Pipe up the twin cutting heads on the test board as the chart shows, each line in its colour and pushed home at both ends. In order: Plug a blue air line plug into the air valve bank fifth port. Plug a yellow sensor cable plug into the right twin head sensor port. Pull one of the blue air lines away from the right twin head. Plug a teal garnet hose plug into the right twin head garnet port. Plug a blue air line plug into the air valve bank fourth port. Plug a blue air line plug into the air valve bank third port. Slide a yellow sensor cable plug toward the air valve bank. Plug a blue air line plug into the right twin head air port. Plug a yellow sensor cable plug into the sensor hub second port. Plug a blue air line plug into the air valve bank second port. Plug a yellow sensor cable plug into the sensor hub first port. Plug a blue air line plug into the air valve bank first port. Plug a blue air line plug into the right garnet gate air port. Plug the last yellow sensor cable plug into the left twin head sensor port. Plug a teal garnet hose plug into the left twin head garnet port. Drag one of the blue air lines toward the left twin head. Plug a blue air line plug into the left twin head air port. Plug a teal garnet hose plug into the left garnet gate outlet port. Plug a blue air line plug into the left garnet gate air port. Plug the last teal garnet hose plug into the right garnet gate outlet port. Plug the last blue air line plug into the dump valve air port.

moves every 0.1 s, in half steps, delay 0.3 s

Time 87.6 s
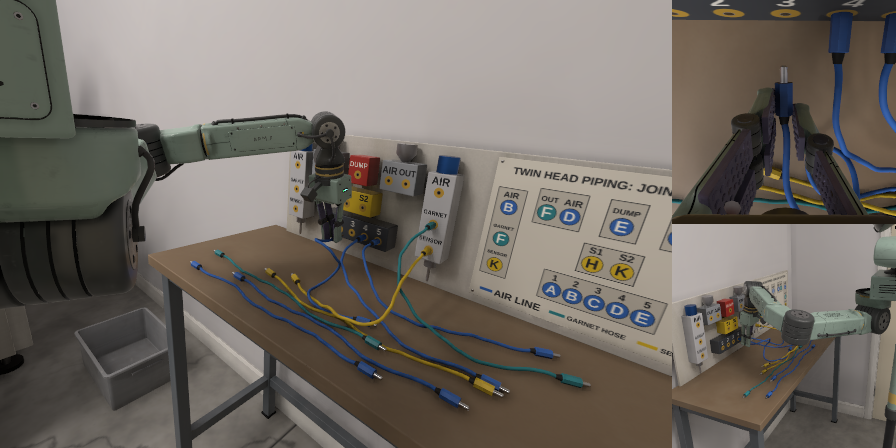C517 R505562432513598516578500437013e411519400

R523500528
R523500528503502497500
R520500522
R515500516
R511500512
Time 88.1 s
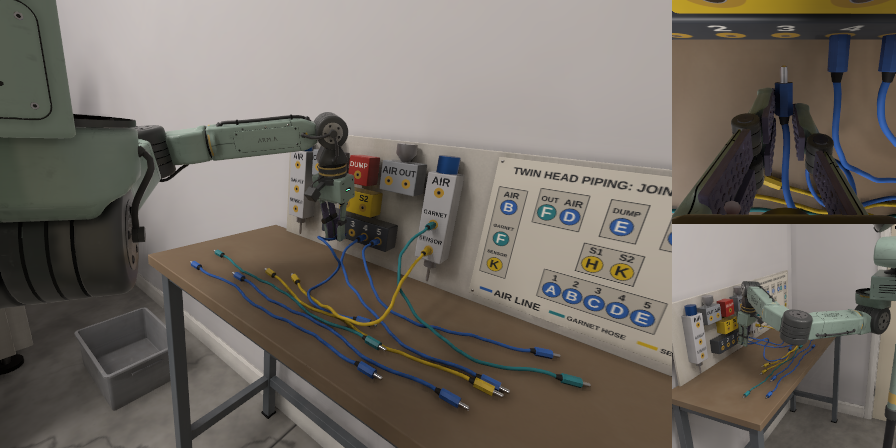C517 R508562437514598517577500437013e415520401

R507500510
hold
hold
hold
R505500509
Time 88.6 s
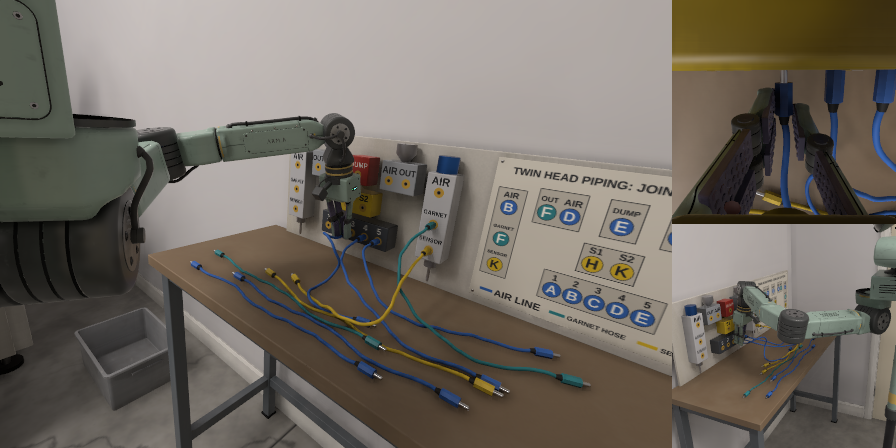C517 R511562440515597517577500436013e417520402

R509500513504500499500
R511500515e507496502
R512502513e503494500
R512502516
R512502516504498496500
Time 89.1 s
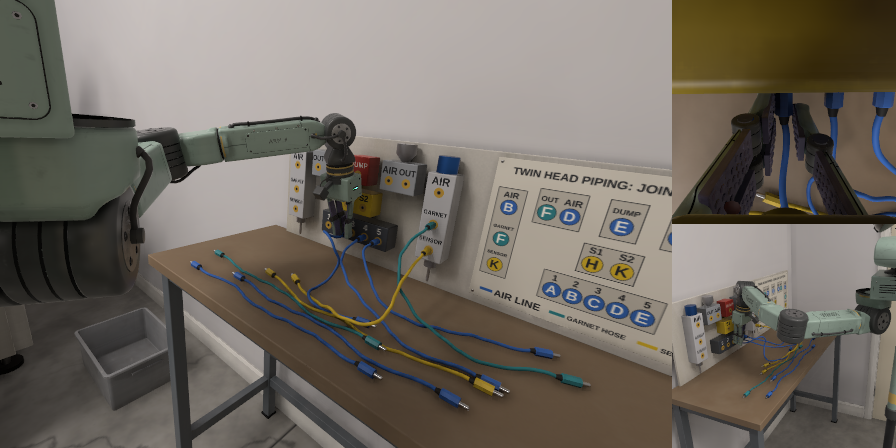C517 R512562441515597517577500436013e418520402

hold
R508502512
hold
hold
R504500504503500497500
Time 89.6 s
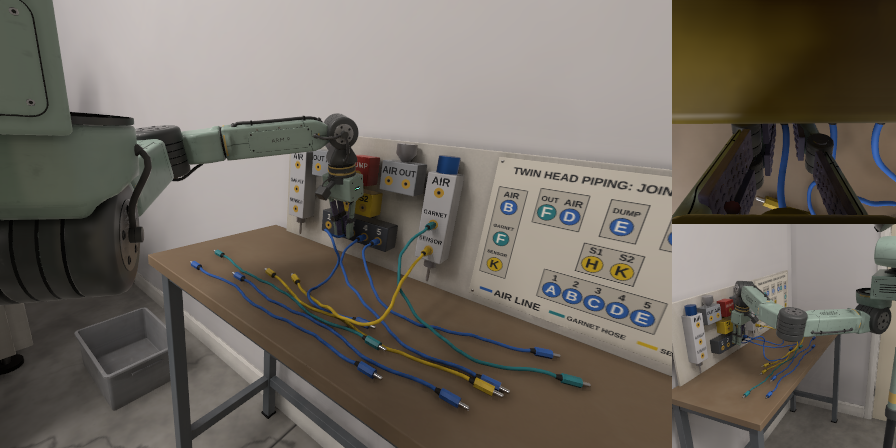C517 R513562442514597518577500437013e420519402

R499500499501500499500
hold
R499500499
hold
hold
R499498499500500500510
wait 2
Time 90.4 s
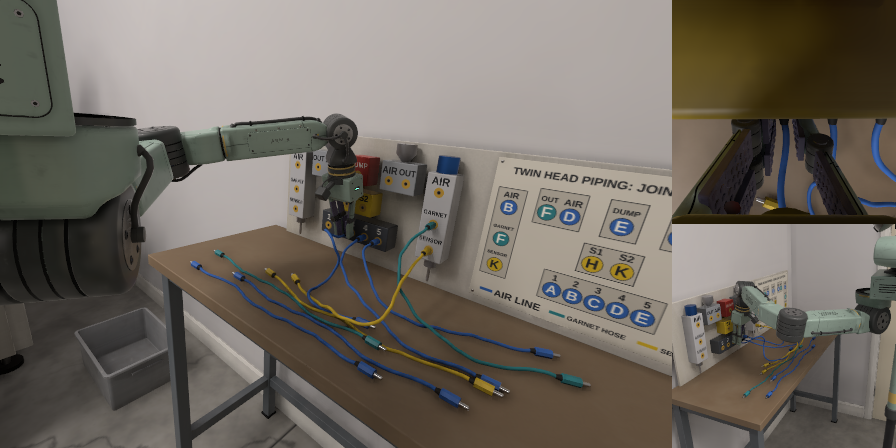C517 R513562442515597518577500437013e419519402

hold
hold
hold
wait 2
R497494497
R495480494
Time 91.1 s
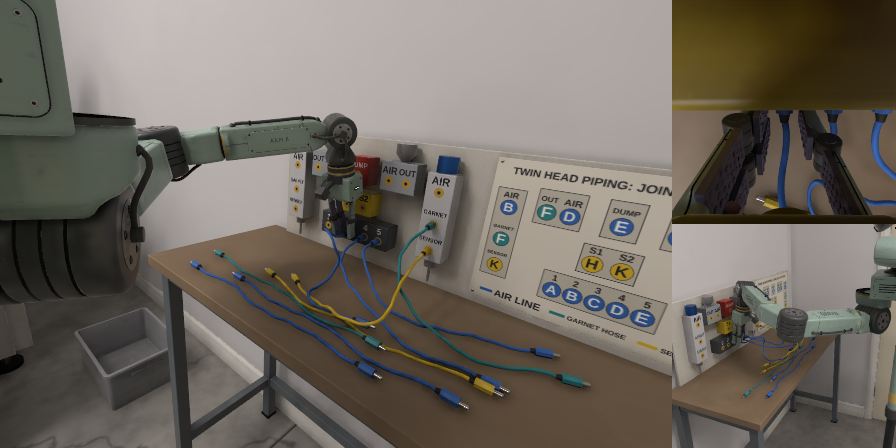C517 R512562441515597518577500437024e419519402

R491458487
R484434479e489462491
R472418472499492501500
R453412467496474501500
R435428464493458504500
R419458468491446505500e455462474
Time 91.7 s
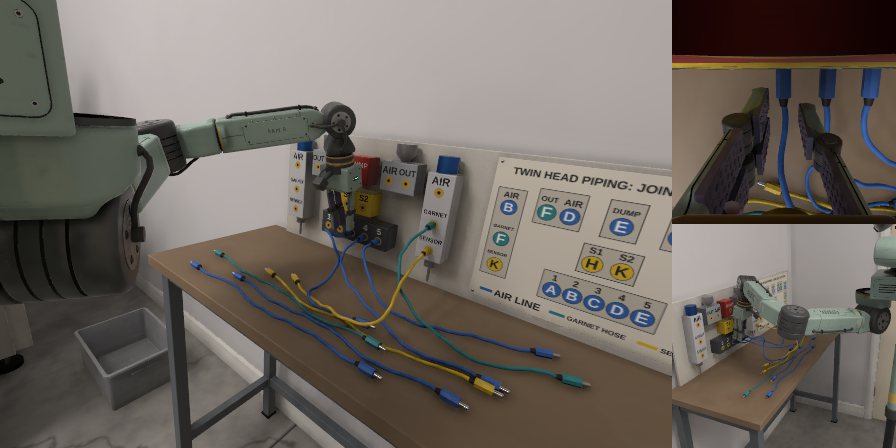C517 R511554439515597519577500436024e417515401

R417490468490440504500e446472471
R420512462490434504500
R437532455489434502500
R459552448489434502500
R484568447489438499500
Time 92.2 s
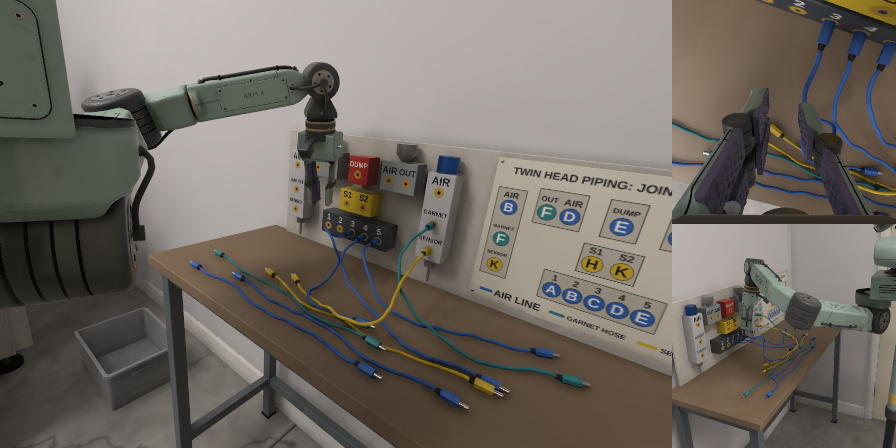C517 R494540430506598518595500468024e407505395

R503580443489438499500e493516501
R511584450492448500500e500518506
R510586458494464500500e501526507
R508576473496480498500e498532507
R503556489
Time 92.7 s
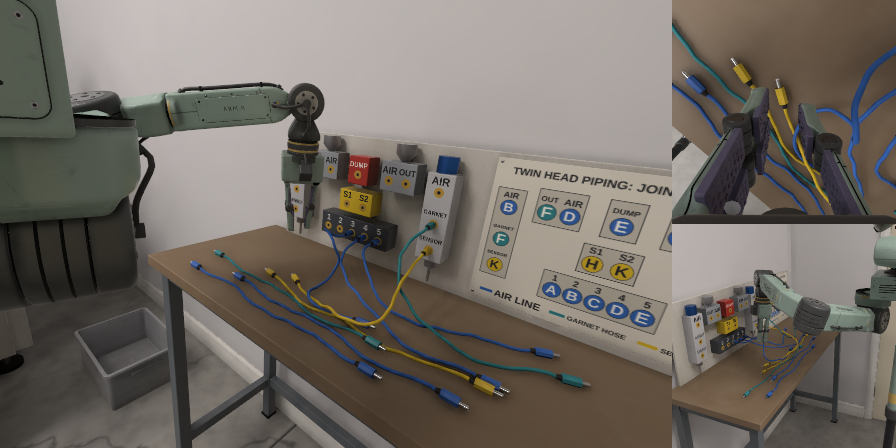C517 R486556416498600509596500529024e400508393

R500532497
hold
R500502500
hold
hold
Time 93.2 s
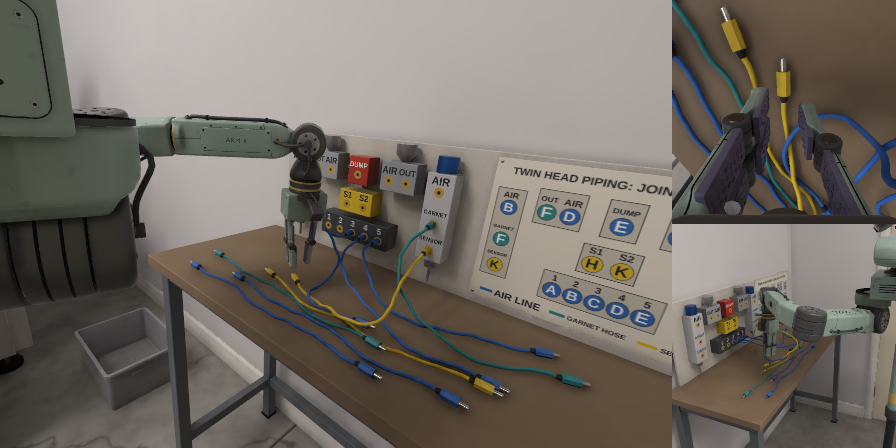C517 R487570411497600506591500541024e400514394

R501516501500498500500
R503534503500496500500
R503546503500494500500
R501546501
R501540499
R501530499e501510501
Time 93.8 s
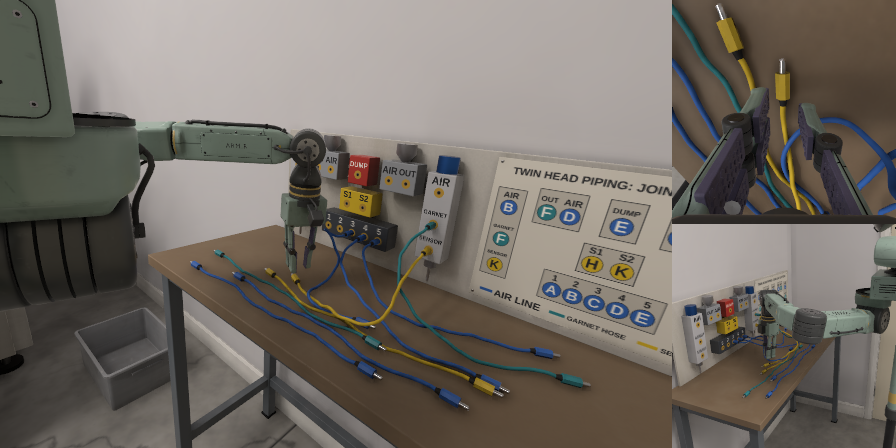C517 R487574412497600506591500542024e400516394

R500520500500498500500e500500500
R500512500e500500500
R500506500
R500504500
hold
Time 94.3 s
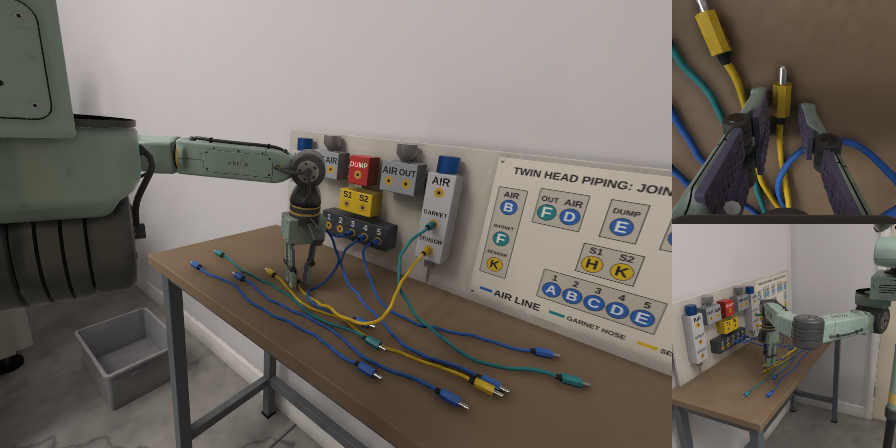C517 R488583412497600506590500544024e400519395

hold
R500504500500500500476
hold
hold
hold
hold
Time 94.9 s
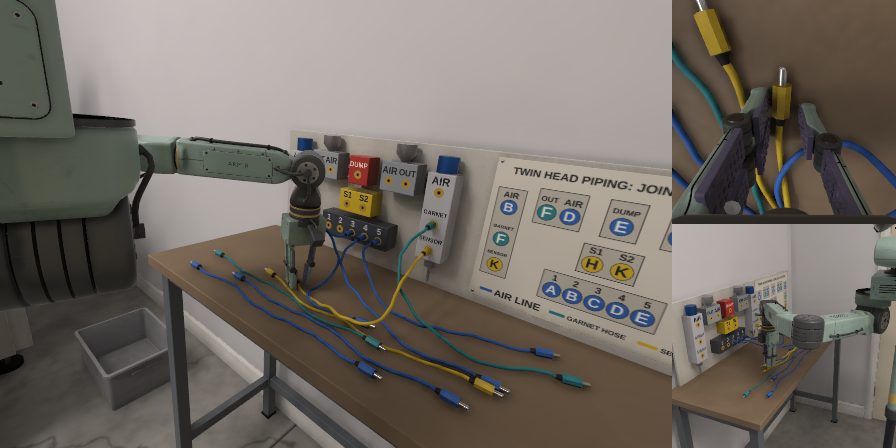C517 R488583412497600506590500544024e400520395

hold
hold
hold
R500500506
R497496511
